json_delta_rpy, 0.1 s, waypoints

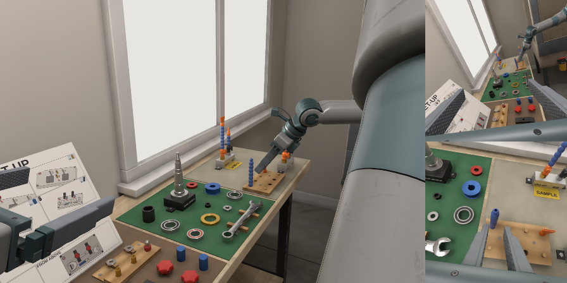R 614 -322 90, 56 13 -82, 22 -97 0, 30. L 453 397 329, 46 -86 -22, -89 -42 -19, 128. Base. Camera 37 539 525, 65 -69 -31, -73 -68 -1

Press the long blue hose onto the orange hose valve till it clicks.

{"right": {"position": {"x": 2.6, "y": 8.2, "z": -6.2}, "rotation": {"roll": 0.1, "pitch": -0.1, "yaw": 0.0}}, "left": {"position": {"x": 0.0, "y": -0.1, "z": 0.0}, "rotation": {"roll": 0.0, "pitch": -0.1, "yaw": 0.0}}, "base": {"forward": 0.2, "left": 0.1, "turn_left": 0.0}}
